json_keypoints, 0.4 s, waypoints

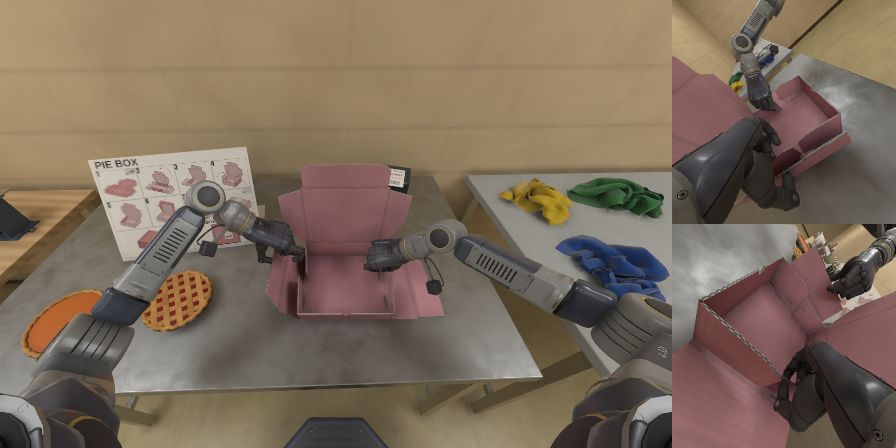R 511 -119 30, 31 0 -95, 2 100 1, 0, tips 18 35 106, 20 50 107, 7 45 63, -10 43 56, -22 41 51. L 482 134 106, 0 -9 -100, 1 100 -9, 29, tips 16 -17 107, 16 -78 107, 6 -44 75, -10 -40 66, -21 -39 59. Base. Head 0 45. Camera 113 1 613, 71 0 -71, 0 -100 0
{"right": {"points": [474.7, -119.0, 144.3, 511.1, -129.1, 30.0, 511.6, -109.1, 30.1], "thumb": [17.5, 35.4, 105.7], "index": [19.5, 49.7, 106.8], "middle": [6.6, 45.0, 62.5], "ring": [-10.0, 43.0, 55.8], "little": [-21.7, 41.4, 50.8]}, "left": {"points": [481.2, 145.1, 225.2, 481.9, 158.0, 103.4, 481.6, 109.4, 108.0], "thumb": [15.9, -17.0, 106.5], "index": [16.0, -78.0, 107.3], "middle": [6.2, -43.7, 74.7], "ring": [-9.6, -40.1, 65.8], "little": [-20.9, -39.4, 59.2]}, "base": [0.0, 0.0, 0.000], "head": [0.000, 0.785]}

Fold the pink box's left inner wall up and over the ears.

{"right": {"points": [474.8, -118.9, 136.8, 510.5, -129.1, 22.2, 510.9, -108.9, 22.3], "thumb": [19.7, 54.7, 94.1], "index": [23.4, 32.6, 93.3], "ring": [-10.1, 43.2, 55.6], "little": [-21.1, 40.5, 51.5]}, "left": {"points": [477.8, 252.5, 247.7, 478.0, 238.4, 126.1, 477.7, 192.1, 141.2], "thumb": [15.6, -15.9, 106.5], "index": [15.5, -77.6, 107.4], "middle": [6.2, -43.7, 74.8], "ring": [-9.9, -40.2, 66.7], "little": [-21.5, -39.5, 60.1]}, "base": [0.5, 0.0, 0.000]}
